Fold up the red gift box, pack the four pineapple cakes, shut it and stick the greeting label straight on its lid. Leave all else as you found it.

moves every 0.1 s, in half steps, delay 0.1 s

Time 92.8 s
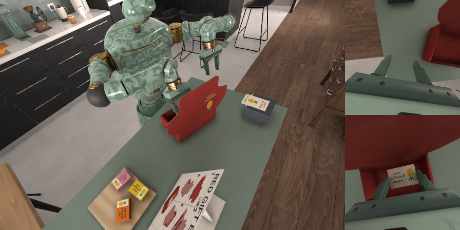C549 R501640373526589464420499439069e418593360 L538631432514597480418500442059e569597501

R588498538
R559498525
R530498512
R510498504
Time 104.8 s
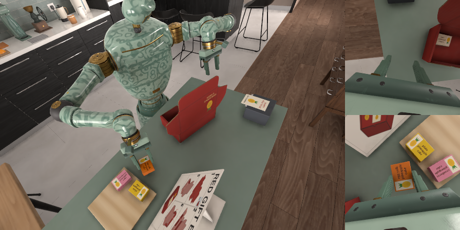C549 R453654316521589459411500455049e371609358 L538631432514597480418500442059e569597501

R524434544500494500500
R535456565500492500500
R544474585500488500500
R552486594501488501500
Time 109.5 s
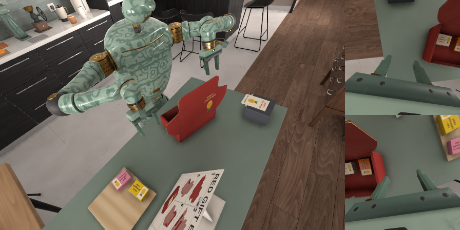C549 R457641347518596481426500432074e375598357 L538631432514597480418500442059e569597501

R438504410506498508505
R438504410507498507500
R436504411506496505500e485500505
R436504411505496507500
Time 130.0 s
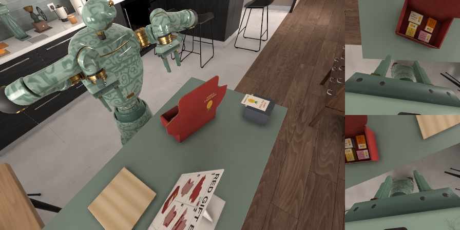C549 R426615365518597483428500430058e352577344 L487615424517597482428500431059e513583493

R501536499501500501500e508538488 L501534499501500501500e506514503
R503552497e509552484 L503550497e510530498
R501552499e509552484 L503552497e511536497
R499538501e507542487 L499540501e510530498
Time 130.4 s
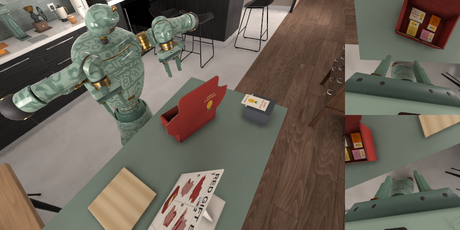C549 R426625364517597483428501430058e353586341 L488625424516597483428500431059e515589493

R497530503e507534490 L497530503e508526497
R499530501e507532490 L497528503e508526494
R500532500e507534490 L499532501e508526497
R497526503e505530491 L499528501e508522497
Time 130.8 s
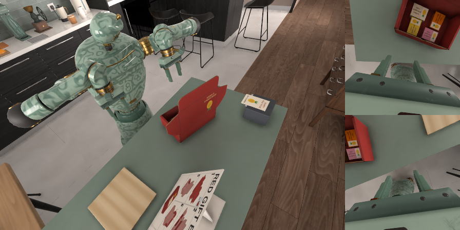C549 R426631365517597483428501430058e354592340 L487631424517597483428500431059e516593493

R496512504499500499500e503522494 L496512504499500499500e504514498
Le501504501
hold
R497496503
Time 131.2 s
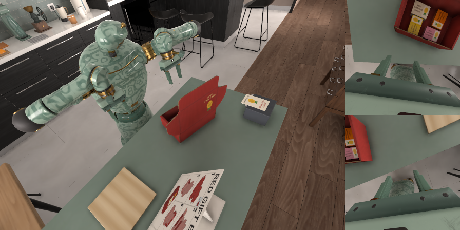C549 R426633365518597482428501430058e355596339 L487633424517597482428500430059e517596493

hold
R501502499 L501502499
R517496491500492500500 L522496491500512500500
R536488482500480497500 L553488484497526500497
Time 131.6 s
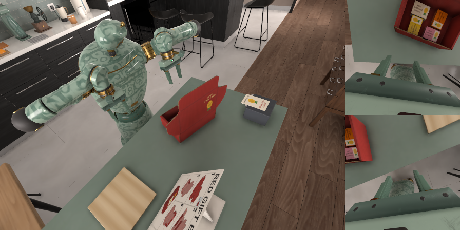C549 R427633364518597483430501429058e356596338 L488633424517597482426500433059e517597493

R551484474498472496500 L576486477496536499500
R555484470498470496497 L583486476496538499500
R555484470498472496500 L580484476496538499500
R554484471498472496500 L580484476496538499500
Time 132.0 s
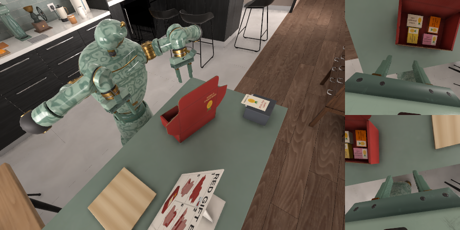C549 R436630359522596486444501417055e361599338 L503630419511597476412498452056e520604495

R554484471497470494500 L580486476496540499500
R554484471497470494500 L580486476496540499497
R553482472498472496500 L577484476496538499500
R553482472498472496496 L577484476494538497500
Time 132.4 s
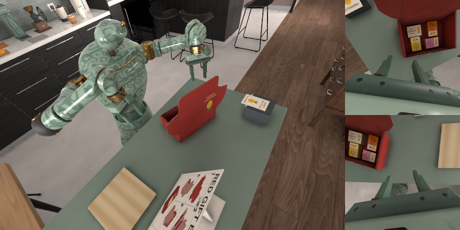C549 R449626352528596491465502407055e371604337 L521627413503596471402497482053e521611491

R553482472498472496500 L577486476494538497500
R554484471498472493500 L577486476496538499497
R551484471498472493500 L574486476496536499500
R546484474498474496500 L567486478496534499500
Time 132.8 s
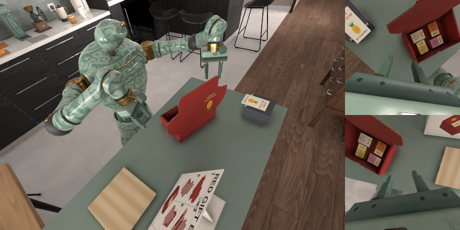C549 R460623346532595497485502401051e381607339 L538624408494595468400497509050e520612481

R535488483497482497500 L547490484497526497500
R519492491497490497500 L527494492497514497500
L508494497500506497500
R500496500
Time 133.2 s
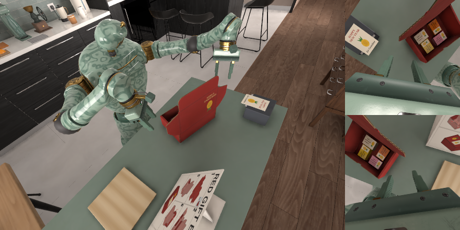C549 R465622344533595499494501400051e385607341 L545623406491594468402498522050e518611475

hold
hold
hold
hold
R528504482500498500500 L510502466
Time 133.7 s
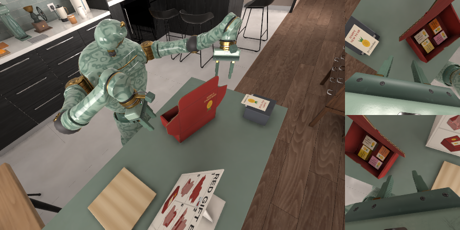C549 R466622344533594499494501400051e385608341 L545622406491595468403498522050e517610474

R557510465500498500495 L516508433500500500496
R567518472 L505516423500500500500
R559518492500500500495 L488516437499498499495
R553512513 L474512451
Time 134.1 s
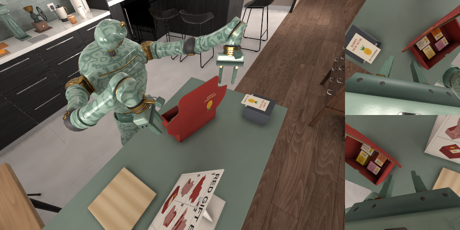C549 R476624339532595500495502400041e397609346 L547625393491594468403498522041e510607459

R546512524499500499495 L466512460499500499495
R528510520 L474510478
R506502514499500499495 L484502496500500500495
R495496512 L489496509
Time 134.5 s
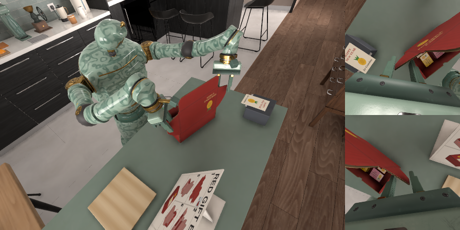C549 R484627342532595500495502400031e402609350 L542627387491594468402498522031e510609457

R493498513499500499495 L489496509500500500495
R496500513 L489498509
R496498513501500499495 L488498508500500500495
R495498517 L485498508
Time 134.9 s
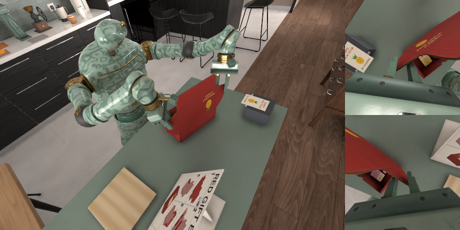C549 R483627344533594499495501400026e401610349 L540627388491594468402499522026e511611459

R494498521500500500495 L482498508500500500495
R498498517 L486498506
R499496510500500500495 L492498503500500500495
hold
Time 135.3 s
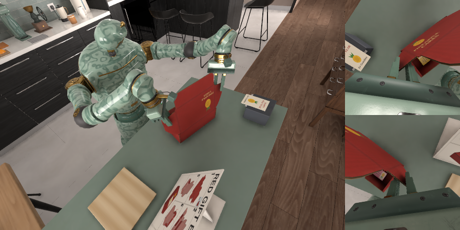C549 R482627347533594499495501400017e400610348 L537627390492594468402499522016e513612462

R499498501500500500496 L497498500500500500497
hold
R500498500500500500497 L500498503500500500497
hold
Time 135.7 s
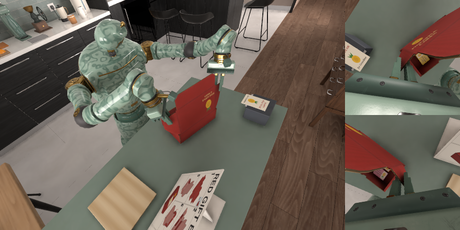C549 R483626348533594500496501400006e401610349 L536627389491594468403498523007e513612462

R497498497 L503498503500498500497
hold
R496500496500504500497
hold
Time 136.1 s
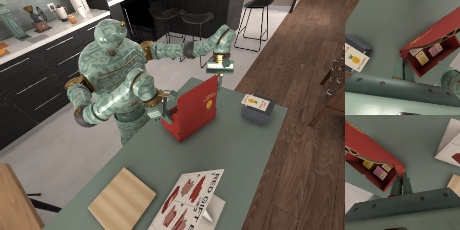C549 R483626349533594500497501400005e401610349 L536626389491594468403499523003e513612461

R494500495500506500500 L507500507499494501500
R496500499500516500500 L502500507499482501500
R497500503500528500500 L498500509500470500500
R496500504500532500505 L496500507500468500500
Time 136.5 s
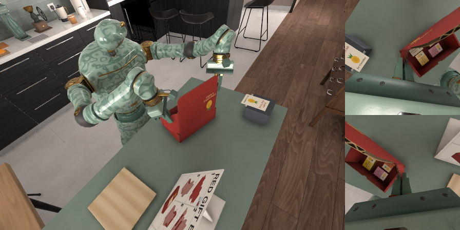C549 R483626349533594497491501400002e401609349 L535626389493594468401499517002e514613463

R497500503501528501500 L497500506500472500500
R497500503501526501500 L497500506500474500500
R497500503501526501500 L497500506500474500500
R499500504501532501500 L496498504500468500500
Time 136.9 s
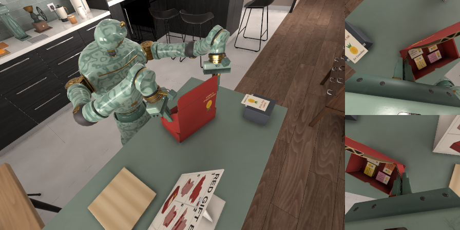C549 R483626351532594491473501404002e401607349 L534626389500594467400499499002e515613466

R500500508501538501500 L493498502500462500500
R502500510500540503500 L493498502500460500500
R502500510501540501500 L490498502500458500500
R503500511500540500500 L489498500499458499500
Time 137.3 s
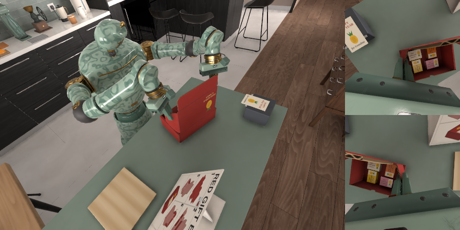C549 R484626353529594484449500414002e403603352 L532627389508594468403499475002e516612468

R503500511497540500500 L489498500497460497500
R503502514494540497500 L487500502496460496500
R502504515494538495500 L485500502494460495500
R501506517490534490500 L483502503488464492500
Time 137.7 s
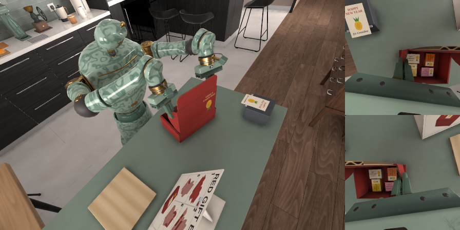C549 R485626355524594475429500429002e404599354 L529627389517594469413500451002e516611469

R498508520487528488500 L483504506484470491500
R494510521482520484500 L483508512480482487500
R487514523478510482500 L484510518477490484500
R484518523475502480500 L484514520477496481500
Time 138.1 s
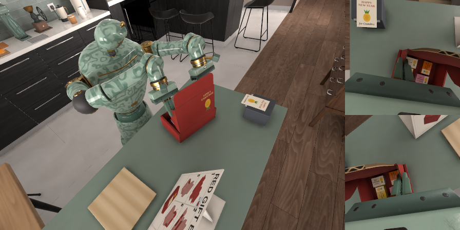C549 R484628359528587458416501447002e403596354 L526629391533586462426498433002e519614477

R484520523474500481500 L484516520475500480500
R484522520474500481500 L485520519475500480500
R487524520475500483500 L487522518477500481500
R485526519475500483500 L488522516478500480500
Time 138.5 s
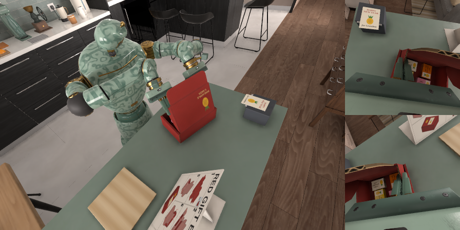C549 R481632363540571442416504446002e400596352 L523632395545571446426496433002e521623488

R487526518477500484500 L488524516478500480500
R487528518477500484500 L489526515479500481500
R488528516478500485500 L491526513481500482500
R492520512487500491500 L495518509488500489500
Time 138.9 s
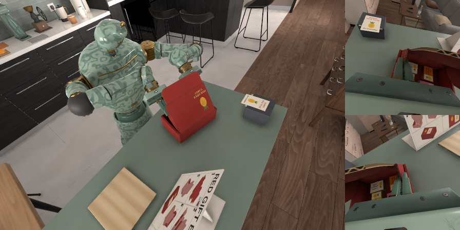C549 R479636366549552430416505445002e402596354 L520637398554552434425494434002e521632496

hold
hold
L501500499504498501500
hold
